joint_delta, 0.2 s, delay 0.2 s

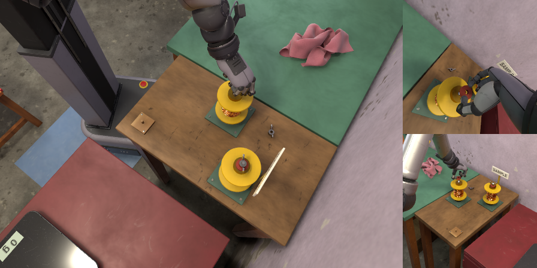R joints 148 11 -1 113 94 25 -67, 519 -243 151, 0 5 -100, 73 -68 -4, 15, tips 14 17 91, 15 51 92, 5 38 54, -8 35 48. Torso joints 764. Base. Camera 466 -582 703, -3 36 -93, 99 12 1

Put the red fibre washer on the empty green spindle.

R492521498491507490483485t500502499i501495497m500500500r500500501 B500500500
